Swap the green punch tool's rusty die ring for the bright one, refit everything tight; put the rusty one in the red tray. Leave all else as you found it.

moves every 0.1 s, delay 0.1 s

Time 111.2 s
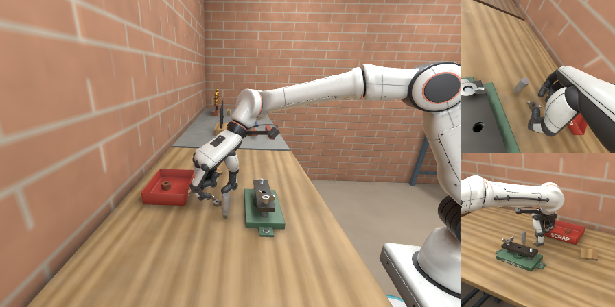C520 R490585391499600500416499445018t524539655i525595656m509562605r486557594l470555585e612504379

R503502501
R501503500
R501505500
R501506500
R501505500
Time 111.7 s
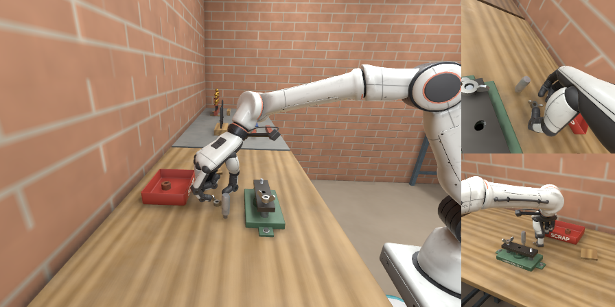C520 R491587391498600500416499445018t524539655i525595656m509562605r486557594l470555585e612504379

R501505500
R501505500
R501505500
R501504500
R501504500
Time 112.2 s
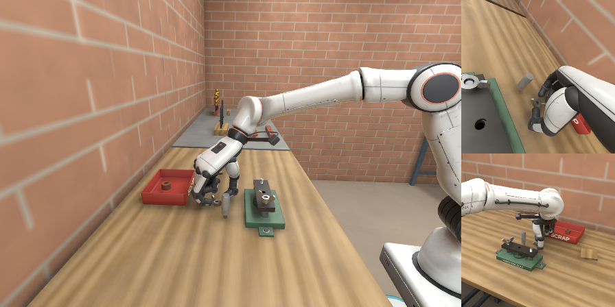C520 R491590391498600500416499445018t524539655i525595656m509562605r486557594l470555585e612505379

R501505500
R501504500
hold
hold
Rt500503500i500497501
Rt500505500i500496501
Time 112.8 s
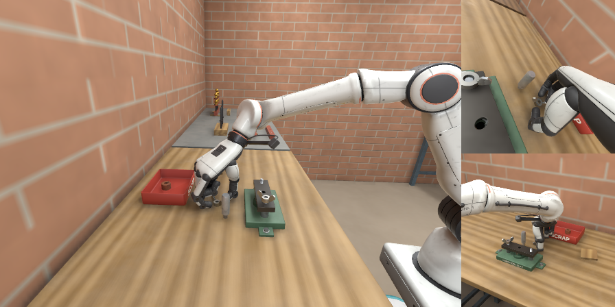C520 R491592391498600500416498445018t524539655i525595656m509562605r486557594l470555585e611505379

hold
Ri500495500
Ri500495500
Rt500501500i500495500
Rt500502500i501495500
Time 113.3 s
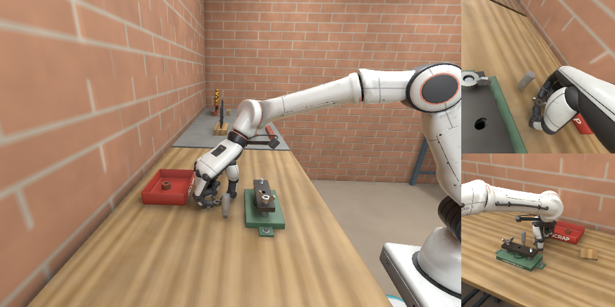C520 R491592391498600500416498445010t524544655i525588656m509562605r486557594l470555585e611505379

Rt500503500i501496501
Rt500504500i501496501
Rt500499500i500500501
Rt500501499i500498499m500500499r500500499l500500499
Rt501504497i500496497m500500496r500500496l500500497
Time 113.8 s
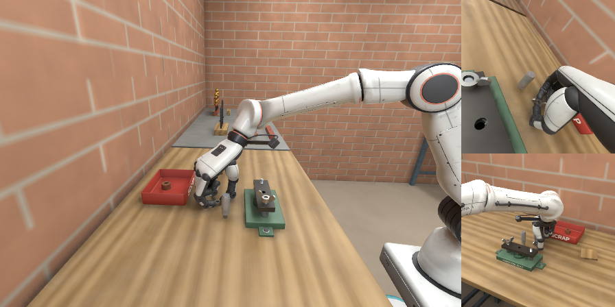C520 R491592391498600500416498446006t524546655i526584657m509562605r486557594l470555585e611505379

R501499500t501507497i501494497m500500495l501500496
R501491500m500500495r500500496l501501496
R503481501500499500500t501506498m500500496r500500496l501501496
R510471503i501494498m500500496r500500496
R520467505500499501500m500500496r500501496l500501497
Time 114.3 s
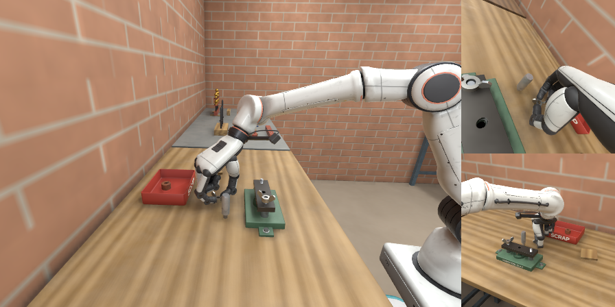C520 R491589391499600500416499445005t525547654i526583656m509562599r486557589l470556580e612504379

R532469509500498500500t501506498m500500496r500501496l500501497
R541473512500497500500m500500496r500501496l500501497
R545477512499497499500m500500496r499501496l500501497
R546479512499497499500m500500496r499501497l500501497
R545483513500496498500
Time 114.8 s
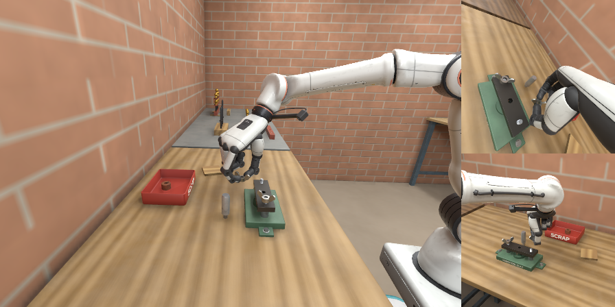C520 R511572397497600500419497441004t525547654i526583656m509562592r486558582l470558574e627497376

R538491511500497498500m500502498r500502498l500501498
R523504506500498498500
R508512502
R500511501r499502499
hold
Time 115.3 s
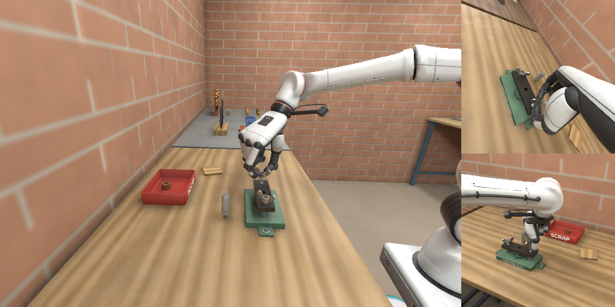C520 R524572400497600500421498439005t525547654i526583656m509564589r486560580l469559572e637495373

hold
hold
hold
R501499499
R501500499
R501501498
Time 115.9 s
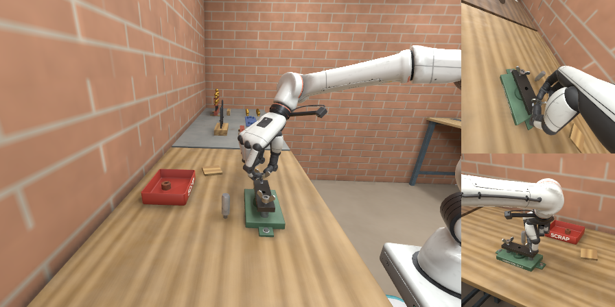C520 R524573400498600500421499438005t525547654i526583656m509564589r485561579l469559572e636495374

R501503499
R501504499
R501505500
R501505500
R501504500
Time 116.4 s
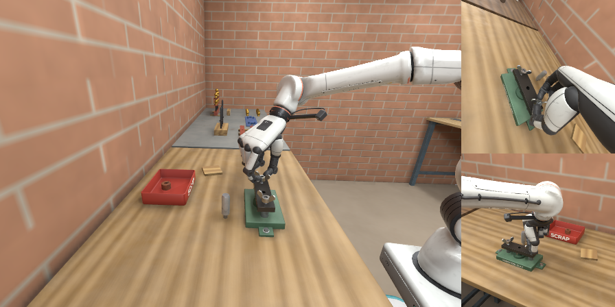C520 R524575400498600500421499438005t525547654i526583656m509564589r485561579l469559572e636495374

R501501500
hold
hold
R501499500500502500500t501504499i500496499
R501499500500505500500t500501500i500499500
R501499500500507501500t500499500i500501500
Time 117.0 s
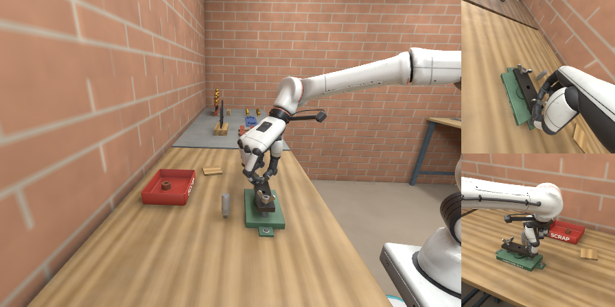C520 R524576400499600500420499439005t524547654i526583656m509564589r485561579l469559572e636495374

R501499500500507501500t500498500i500502500
R501493500500505500500t500498500
R501487500t501497500i500503500
R499483500500502501500t500494500i499508500m500499504r500499502l500499502
R497484499499504502500t499489500i498513500m500498509r501495505l501496504
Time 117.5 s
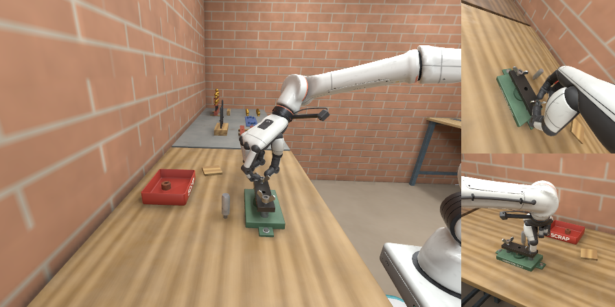C520 R524573400498600499415498447009t524544654i526585656m509564589r485561579l469559572e639494372

R496488499499506503500t498485507i497516505m500497511r500499507l500499506
R495492500499507504500t496485515i497517515m500499510r500499505l501499504
R494493500499508504500t498487519i497517520m500500507r499502507l501499508
R493493500499508504500t502484514i499513514
R493493499499508504500t502484507i500515506m500500502l501499506
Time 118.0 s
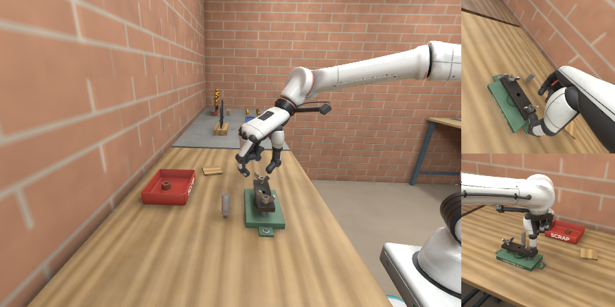C520 R521568400493600498410493457040t521524669i522610671m509562603r486559587l469556579e642493370

R493493499499508504500t500480503i500517502m500500501r500499502
R493493499499508505500t500480501i500517501
R493493500499508505500t498481500i500519500r500499501
R493493500499507504500t500486499i500514499r500499501
R493494499498508504500t499492499i500509499r500499501
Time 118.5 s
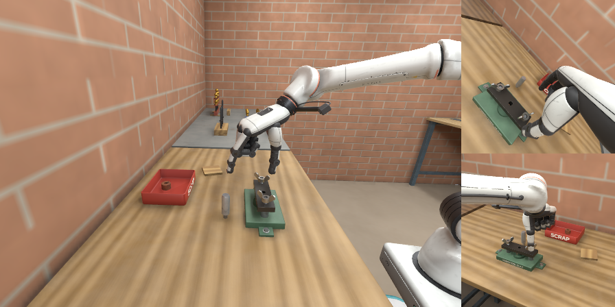C520 R516564399486599497406486470078t522499677i521633678m509562605r485558592l470555585e646493368

R493496499499508504500t500497500r500499501
R494498499499507504500
R497505499499505503500
R499511500500503502500r500500501
R500508500
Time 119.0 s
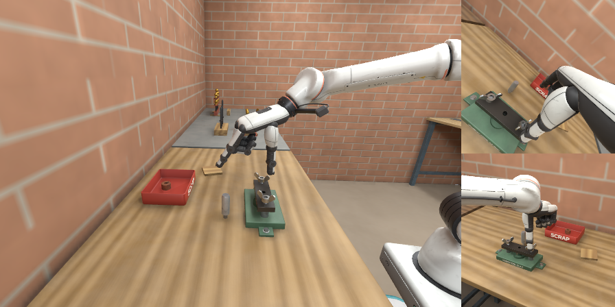C520 R512563399479598497403479485095t521487676i521645677m509562605r485557593l470555585e648493366

hold
hold
R501500500
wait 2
R502499494
R501499487
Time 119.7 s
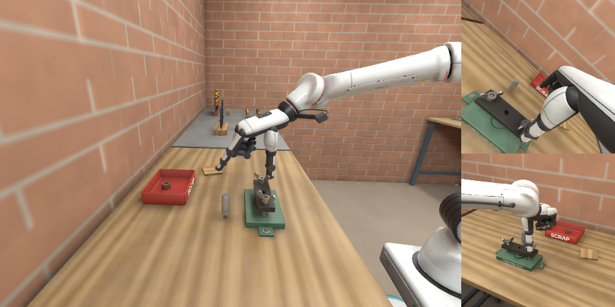C520 R512566399478598497404478485095t521488676i521645677m509562605r486557594l470555585e648493366

R496499482
R488499481
R480500486
R477500496
R478500508t502503501
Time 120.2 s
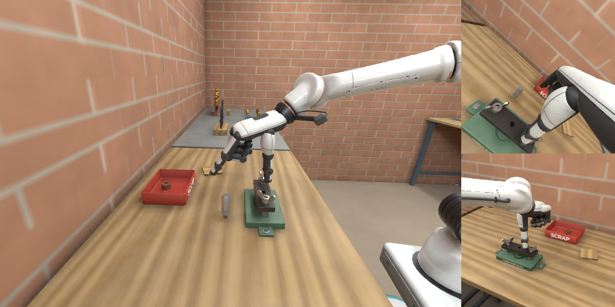C520 R507566391479598498403479485097t520485675i521645677m509562605r486557594l470555585e647493366

R483499518t501504501
R492499524t499505501
R502499526t496504501
R514499522500500501500t494502500
R522499515t493499500
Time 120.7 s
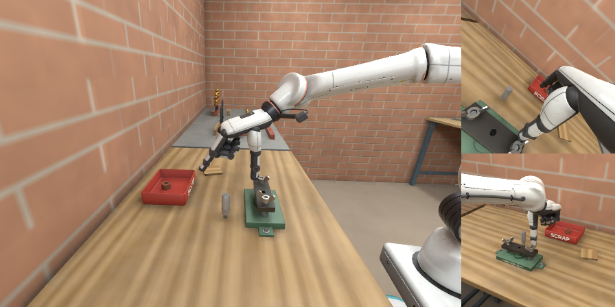C520 R500566400479598497403479486092t526491677i521645677m509562605r486557594l470555585e639494370

R526500504t495497499
R525500493t496493498
R518499483t499494498
R511499476t502494498
R499500475t504495499
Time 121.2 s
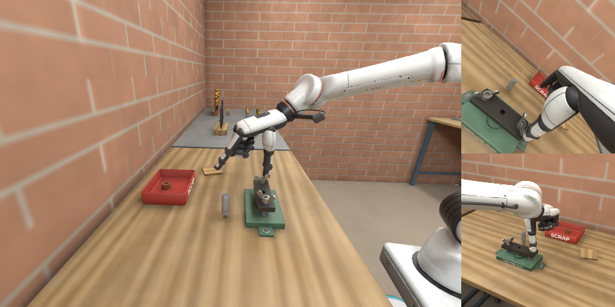C520 R511566401478597497404477486091t517491677i521645677m509562605r486557594l470555585e648493366

R488500478t505497499
R480500487t506499500
R476499497t506502501
R478499507t505504501
R482499516t502507502
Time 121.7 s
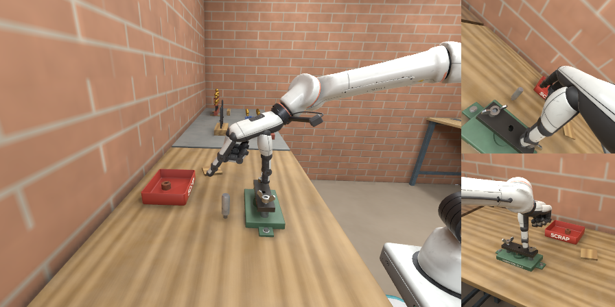C520 R505566391479598497403479486101t522481674i521645677m509562605r486557594l470555585e645493367

R492499524t499509502
R502500526t496509502
R513499522t493507501
R522500516t492502500
R527499505
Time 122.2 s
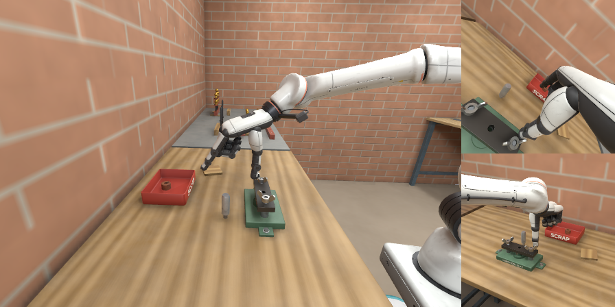C520 R501566401479598497403478487090t527492677i521645677m509562605r486557594l470555585e639494370

R525499493t496499500
R519500483t499498500
R510500477t501497499
R499500475t503497500
R489499477t505499500
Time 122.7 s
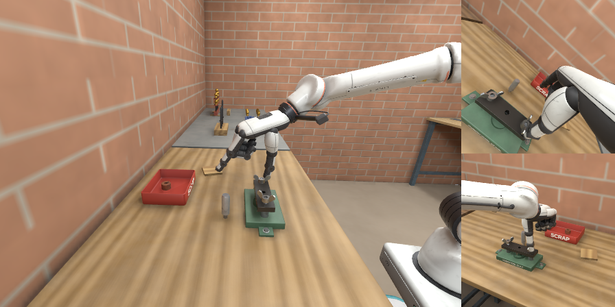C520 R512566399478597497404477486087t517496677i521645677m509562605r486557594l470555585e649493366

R480499485t507501501
R475499495t507503501
R476500507t505503501
R481500517
R492500524
